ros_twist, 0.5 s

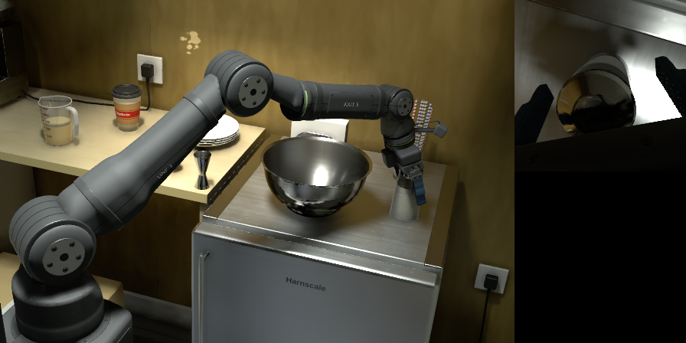R 641 -530 929, 17 -29 -94, -87 -50 -1, 110. Camera -786 -619 1652, 85 27 -45, 33 -94 4

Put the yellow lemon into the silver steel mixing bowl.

twist: {linear: {x: -0.007, y: 0.015, z: 0.042}, angular: {x: 0.00, y: 0.00, z: 0.00}}
gripper: {position: 0.110}
